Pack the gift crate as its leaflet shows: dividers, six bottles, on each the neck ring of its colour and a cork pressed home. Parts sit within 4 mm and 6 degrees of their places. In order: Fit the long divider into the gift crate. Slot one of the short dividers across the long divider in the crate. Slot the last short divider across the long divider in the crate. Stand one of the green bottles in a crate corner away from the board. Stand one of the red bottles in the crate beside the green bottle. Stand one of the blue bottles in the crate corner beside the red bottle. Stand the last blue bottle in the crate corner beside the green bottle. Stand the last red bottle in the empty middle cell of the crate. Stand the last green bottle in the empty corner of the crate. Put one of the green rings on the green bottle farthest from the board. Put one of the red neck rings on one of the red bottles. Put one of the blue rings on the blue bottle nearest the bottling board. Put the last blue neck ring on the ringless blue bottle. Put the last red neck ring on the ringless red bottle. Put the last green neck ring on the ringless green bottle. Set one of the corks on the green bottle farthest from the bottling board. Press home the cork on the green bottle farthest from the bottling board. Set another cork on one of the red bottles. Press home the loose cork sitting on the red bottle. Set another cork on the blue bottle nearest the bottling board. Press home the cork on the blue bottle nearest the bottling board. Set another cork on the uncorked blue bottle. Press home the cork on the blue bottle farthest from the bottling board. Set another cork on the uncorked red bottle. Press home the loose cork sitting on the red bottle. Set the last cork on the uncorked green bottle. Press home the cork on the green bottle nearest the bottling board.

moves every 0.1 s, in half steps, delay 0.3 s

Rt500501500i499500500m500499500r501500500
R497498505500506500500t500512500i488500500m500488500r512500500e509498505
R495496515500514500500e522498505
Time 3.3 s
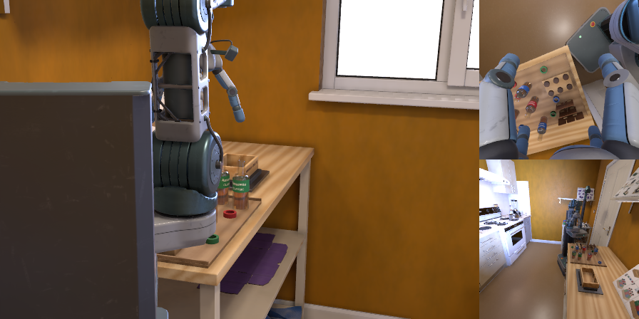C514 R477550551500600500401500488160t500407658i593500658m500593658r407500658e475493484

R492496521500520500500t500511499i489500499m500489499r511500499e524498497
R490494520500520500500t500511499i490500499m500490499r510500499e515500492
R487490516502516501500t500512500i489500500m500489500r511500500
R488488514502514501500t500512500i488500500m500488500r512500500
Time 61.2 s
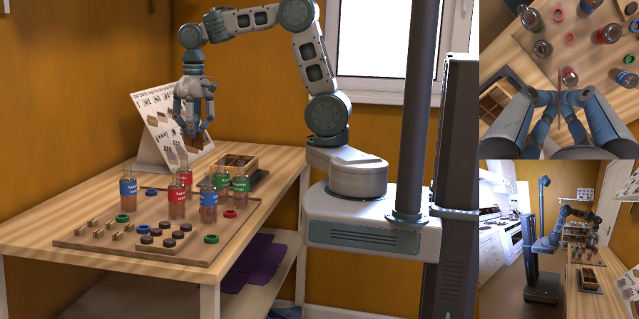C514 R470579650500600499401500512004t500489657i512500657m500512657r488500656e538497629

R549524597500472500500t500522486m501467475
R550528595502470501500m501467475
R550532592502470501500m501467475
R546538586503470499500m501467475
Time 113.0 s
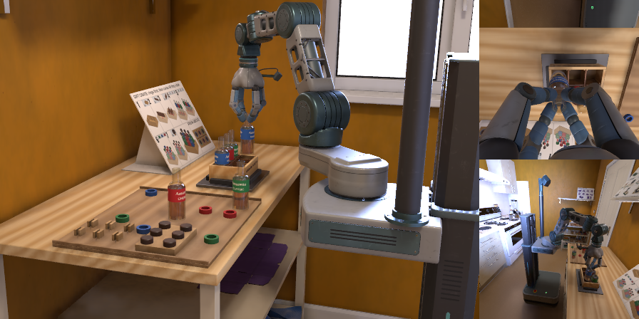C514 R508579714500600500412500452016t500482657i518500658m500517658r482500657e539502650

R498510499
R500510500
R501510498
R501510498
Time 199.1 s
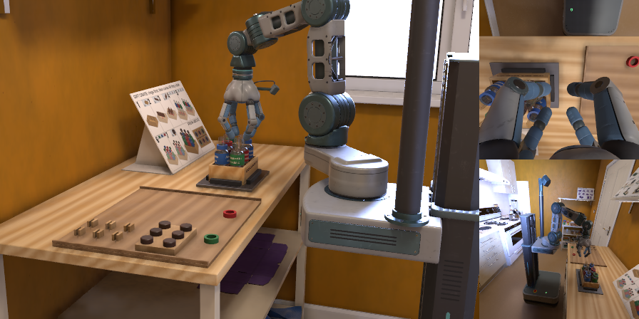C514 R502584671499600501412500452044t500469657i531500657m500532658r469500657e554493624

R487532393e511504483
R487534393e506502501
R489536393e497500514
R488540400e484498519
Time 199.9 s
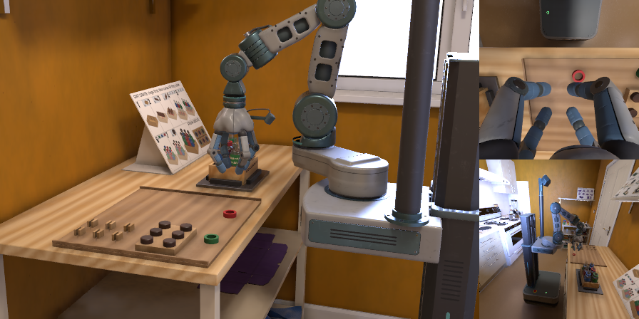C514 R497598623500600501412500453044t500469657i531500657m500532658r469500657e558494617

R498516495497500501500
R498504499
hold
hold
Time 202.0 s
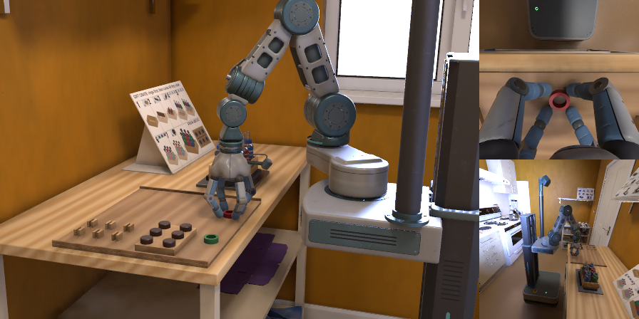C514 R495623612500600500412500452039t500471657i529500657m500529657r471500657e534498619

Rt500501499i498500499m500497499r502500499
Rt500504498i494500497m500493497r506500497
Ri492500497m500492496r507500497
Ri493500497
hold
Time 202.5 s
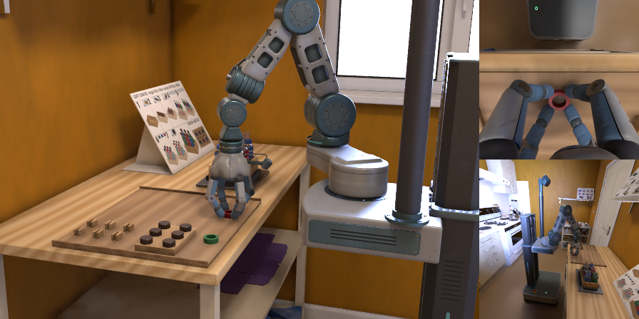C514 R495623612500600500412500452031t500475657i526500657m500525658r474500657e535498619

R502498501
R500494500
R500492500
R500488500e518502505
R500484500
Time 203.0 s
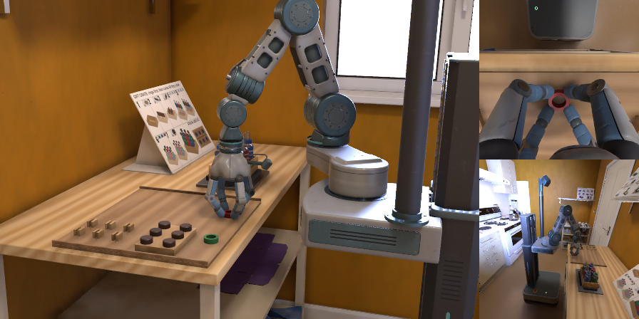C514 R495623612500600500412500452030t500475657i525500657m500524657r475500657e535498619

R502476505
R501466512
R502452530
R506440555
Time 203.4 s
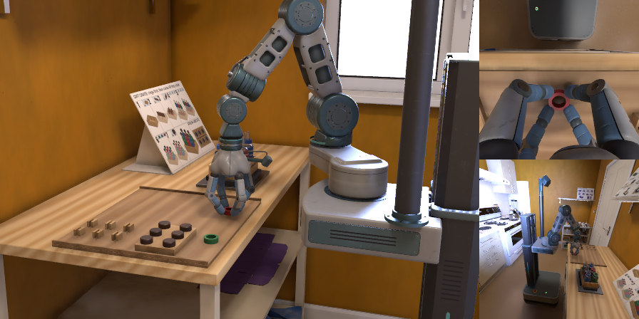C514 R495621612500600500412500452030t500475657i525500657m500524657r475500657e538498619

R507438575
R506440586
R507444591
R509446592
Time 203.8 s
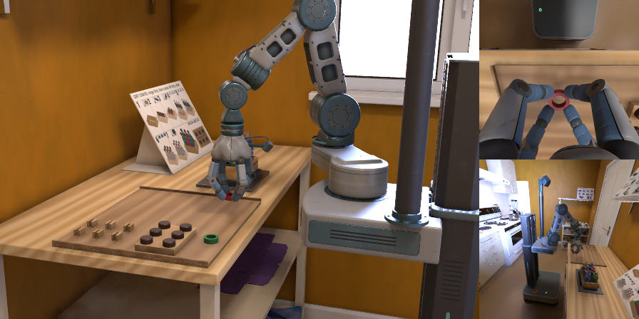C514 R496611619499600500412499452030t500475657i525500657m500524657r475500657e547495623

R508448594
R507450593
R507452593
R508452594e505504525
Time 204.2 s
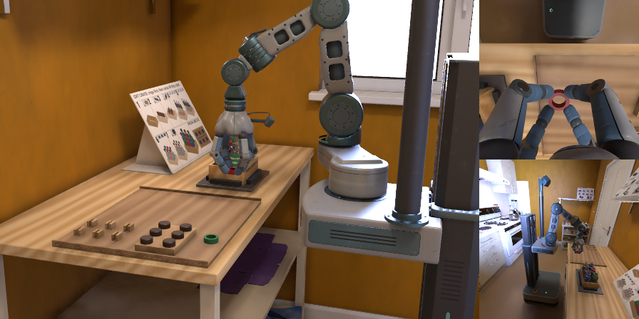C514 R498599637499600499412499452030t500475657i525500657m500524657r475500657e557494626

R509456597
R510460599
R507466600
R507470602
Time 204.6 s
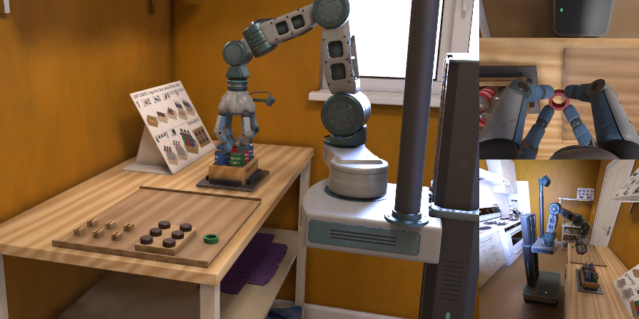C514 R499588657500600499412499452030t500475657i525500657m500524657r475500657e560494630

R508476603
R508484603
R508496594
R507510580
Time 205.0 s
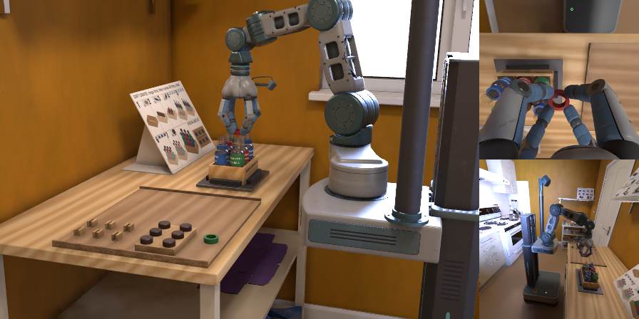C514 R501580678500600499412499452030t500475657i525500657m500524657r475500657e557496637

R504524554
R499532524
R500528504
hold
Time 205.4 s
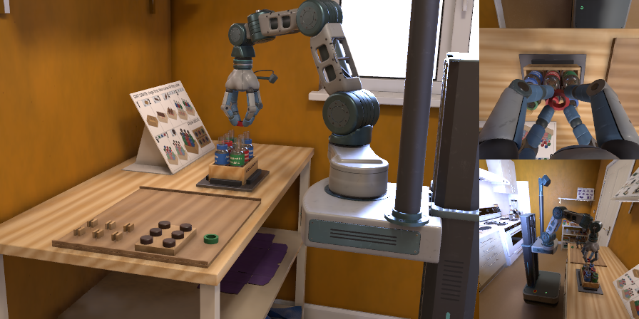C514 R503579698500600499412499452030t500475657i525500657m500524657r475500657e552501647

hold
hold
hold
hold
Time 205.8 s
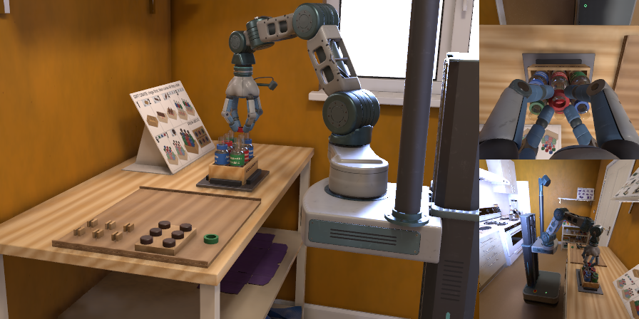C514 R503585701500600499412499452030t500475657i525500657m500524657r475500657e551502650

R498504499i494499497r507499497
R499508497
R499510497
R500510500
R500512500
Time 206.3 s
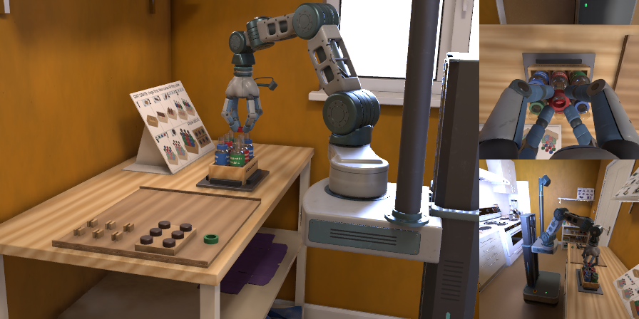C514 R503585701500600500412499453030t500475657i525500657m500524657r475500657e551502650

R500512500
R500510500i494499498r507499497
R500510500
R500512500
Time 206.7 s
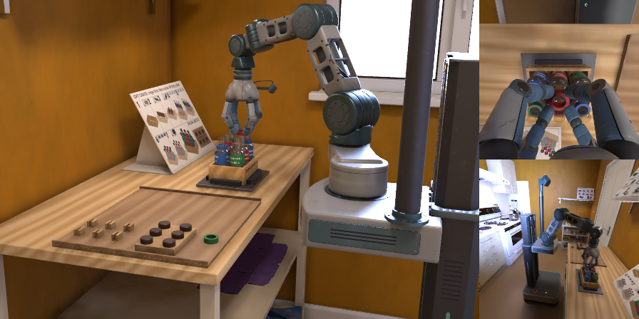C514 R503587701500600500412499452030t500475657i525500657m500524657r475500657e550502650

R501512498
R501512498
R500512500i493499498m500494498r507499498
R500512500i493499498r507499498
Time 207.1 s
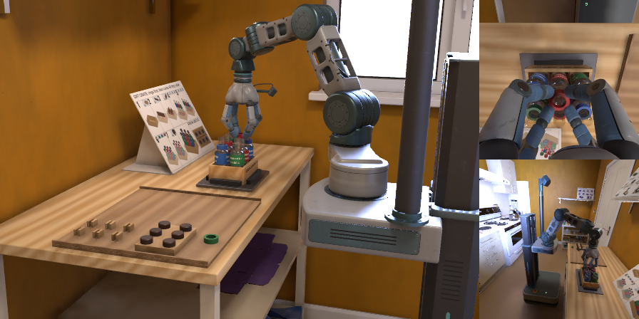C514 R503590701500600500412499452030t500475657i525500657m500524657r475500657e550503651

R500510500i494499498r507499498
R500510500i494499497r507499497
R500512500i494499498r507499497
R500512500i494499498r507499497
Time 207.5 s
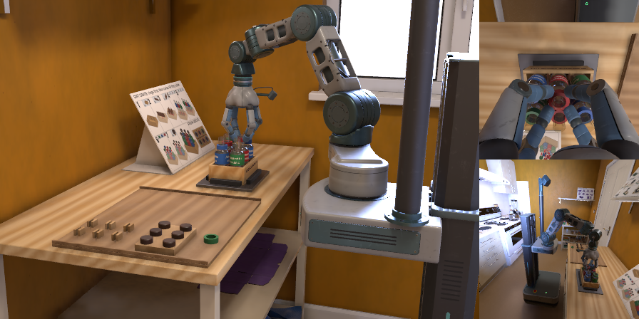C514 R503592701500600499412500452030t500475657i525500657m500525657r475500657e550503651

R500510500i494499498r507499497
R500510500i493499497r507499497
R500512500i493499497r507499497
R500512500i493499497r507499497
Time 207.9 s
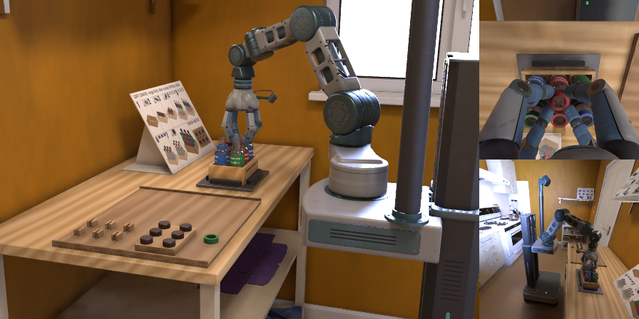C514 R503595701500600500412499452030t500475657i525500657m500525657r475500657e549504652

R500508500i494499497r507499497
Ri494499497r507499497
Ri494499498r507499497
R500500500i494499498r506499497
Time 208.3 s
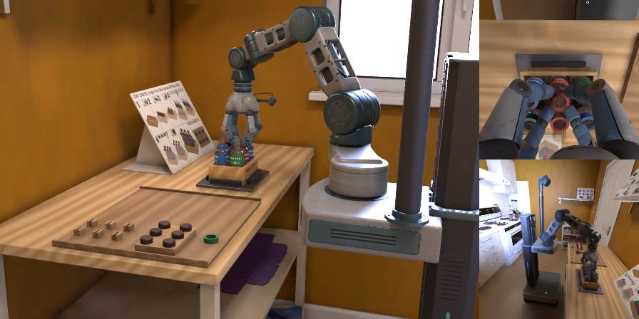C514 R503597701500600500412499452030t500475657i525500657m500524657r475500657e549504652

Ri494499498r506499497
Ri494499498r507499497
Ri494499498r507499498
Ri494499498r507499498
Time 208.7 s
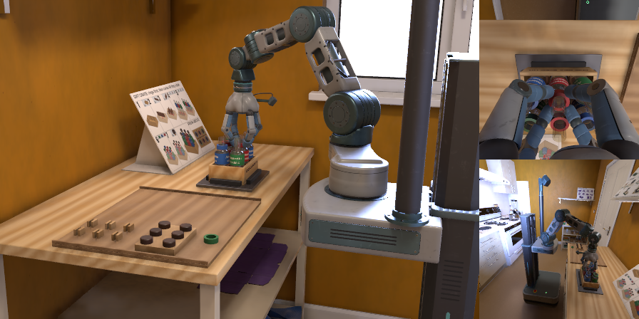C514 R503597701500600500412499452030t500475657i525500657m500524657r475500657e549504652

Ri494499498r507499498
Rt500503499i496499499m500496498r504499498
Rt500501500i499500500m500499500r501500500
Rt500498500i502500500m500502500r498500500
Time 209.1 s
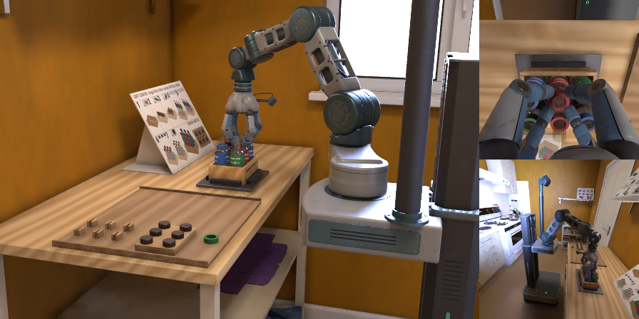C514 R503597701500600500412499452030t500475657i525500657m500524657r475500657e549504652

Rt500496500i504500500m500504500r496500500
Rt500495500i504500500m500504500r496500500
Rm500505500
Ri502500500r498500500
Rt500499500r498500500
R500492500t500499500i501500500
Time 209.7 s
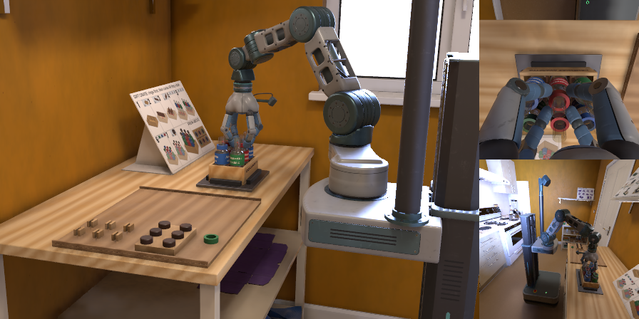C514 R503597701500600500412499452039t500471657i529500657m500529657r471500657e549504652

R500472500
R500454500i501500500
R499440497
R498440486
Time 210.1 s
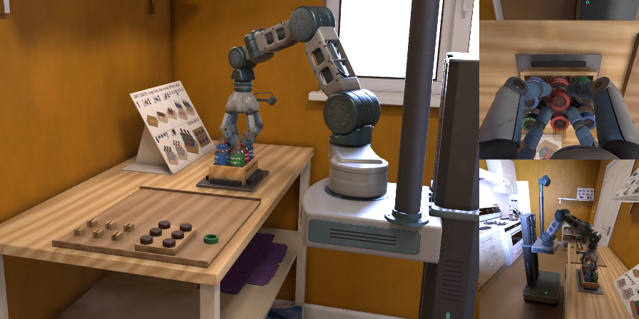C514 R503596701500600500412499453043t500469657i531500657m500531657r469500657e549504652

R495454462
R490474432
R486494408
R485508396
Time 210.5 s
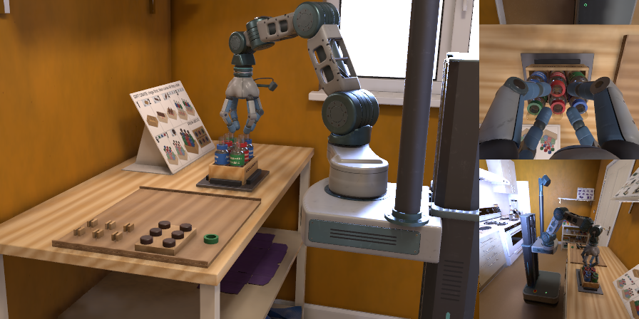C514 R503584699499600500412499453044t500469657i531500657m500531658r469500657e551501649

R485514392
R485516392
R485516392
R485516392
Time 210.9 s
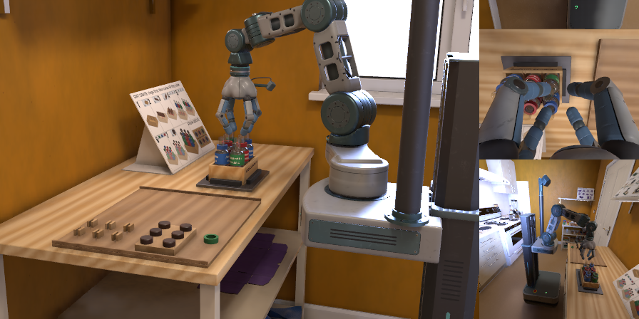C514 R500583680500600500412500453044t500469657i531500657m500531658r469500657e555497639

R485516392
R485516392
R485516392
R485518392
